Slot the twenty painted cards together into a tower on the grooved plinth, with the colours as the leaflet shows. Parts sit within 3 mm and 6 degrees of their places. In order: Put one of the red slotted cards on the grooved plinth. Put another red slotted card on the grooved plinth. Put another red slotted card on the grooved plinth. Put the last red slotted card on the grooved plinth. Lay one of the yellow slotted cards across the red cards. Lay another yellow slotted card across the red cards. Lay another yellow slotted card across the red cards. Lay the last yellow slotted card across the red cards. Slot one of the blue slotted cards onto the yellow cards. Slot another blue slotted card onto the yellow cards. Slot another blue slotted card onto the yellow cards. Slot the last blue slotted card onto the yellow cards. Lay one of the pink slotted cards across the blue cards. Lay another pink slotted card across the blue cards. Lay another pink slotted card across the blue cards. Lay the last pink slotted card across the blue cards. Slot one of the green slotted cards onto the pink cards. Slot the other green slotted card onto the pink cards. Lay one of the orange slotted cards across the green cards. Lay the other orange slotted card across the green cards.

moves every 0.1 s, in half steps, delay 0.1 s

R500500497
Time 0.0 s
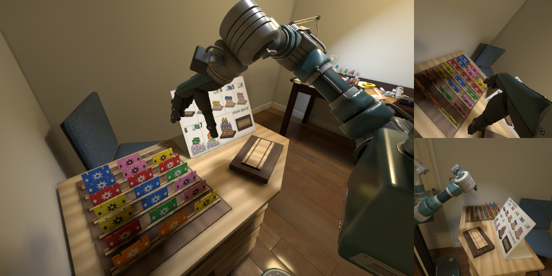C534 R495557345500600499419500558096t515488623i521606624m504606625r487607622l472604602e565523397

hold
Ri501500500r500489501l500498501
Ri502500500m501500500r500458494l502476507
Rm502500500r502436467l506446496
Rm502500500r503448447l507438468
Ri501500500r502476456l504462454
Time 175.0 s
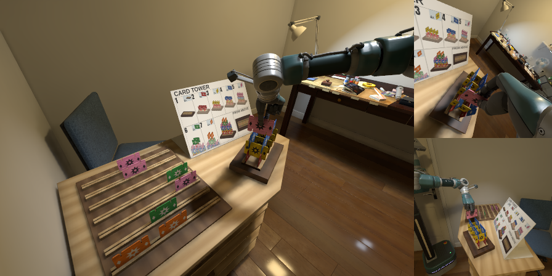C534 R552580394502600503553496585000t515541624i524552625m506554625r490543556l478542551e615515345

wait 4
R499500497500502500500
R499506497501508498500
R499510497503512499500
R501510498
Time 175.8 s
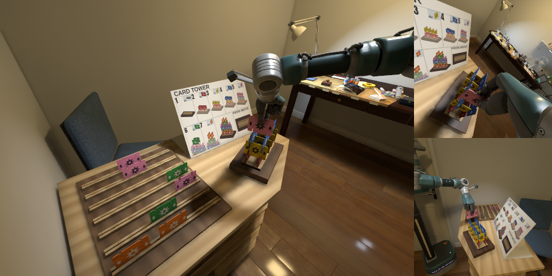C534 R552581394503600503556495583000t515541624i524552625m506554625r490543556l478542551e613515346

R501510496
R501510496
R499510497
R499510497
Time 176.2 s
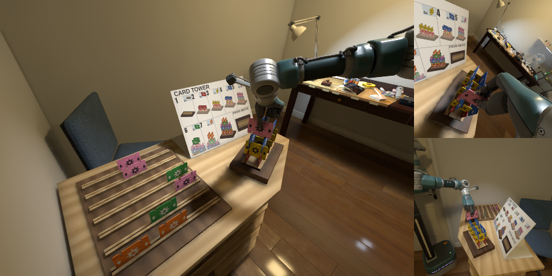C534 R552583394503600504558495581000t515541624i524552625m506554625r490543556l478542551e613515347

R501510498
R501510498
R501510496
R499510497t501512495m500496498
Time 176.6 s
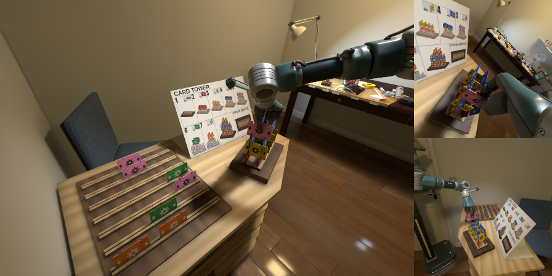C534 R552586394503600504558495581000t515541624i524552625m506554625r490543556l478542551e612515347

R499510497
R499510497
R501508498
R501506498
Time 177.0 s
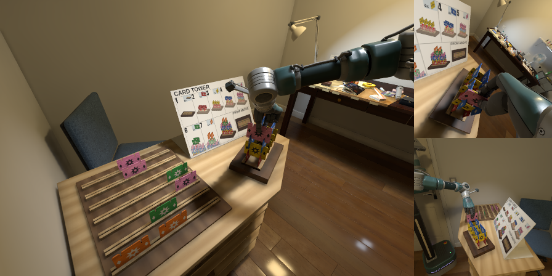C534 R551588394503600504558495581000t514541624i524552625m506554625r490543556l478542551e611515348

R499504497
R499502497
hold
hold
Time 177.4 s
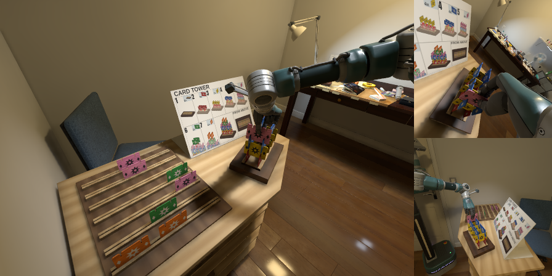C534 R551589394503600504558495581000t514541624i524552625m506554625r490543556l478542551e611515348

Rt502511496
R501498498t501505498i499497499m500498499
R501496498t500499500i500501500m500501500
hold
R499496497t500499500i500502500m500502500
R499494497t500498500i500502500m500502500
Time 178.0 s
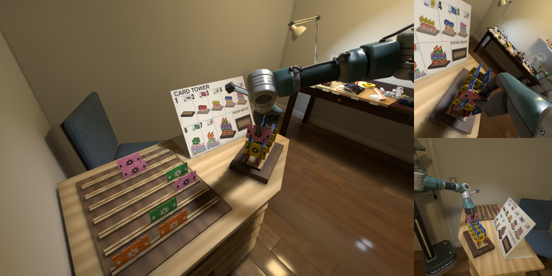C534 R552589394503600504558495581001t514539624i524554626m506556625r490543556l478542551e611515348

Rt500497500i500503500m500503500
R501486498t500493500i500508500m500506500r500498503l500500502
R501472498r500498506l501498505
R499460497r500498506l501497505
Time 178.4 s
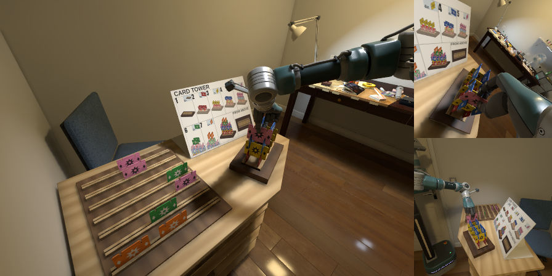C534 R551586394503600504558495581013t514533624i524561626m506561625r490541559l478542553e612515347

R496454494500498500500t501498501r500500503l501498505
R484464491498492499500r500500502l500500503
R469480486498482499500r500500502l500500502
R454498481500474500500l500500502
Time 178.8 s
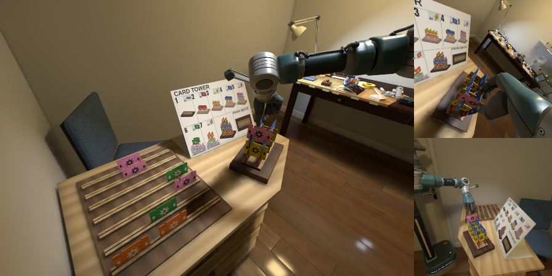C534 R549579393503600503554496584016t515531625i524563626m506562625r490540563l478540558e613515347

R444514473500468500500r500500502
R438526471498464499500r500500502
R434532470497462501500r500500502
R434536470497462501500
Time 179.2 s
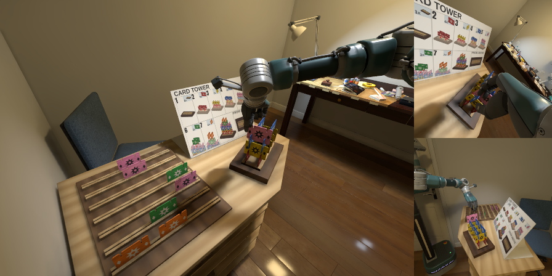C534 R536582388503600503532496595016t515531625i524563626m506562625r490540565l478540559e609516350

R437536469497462501500
R437536469497462501500
R437538469499462502500
R434536470499464502500
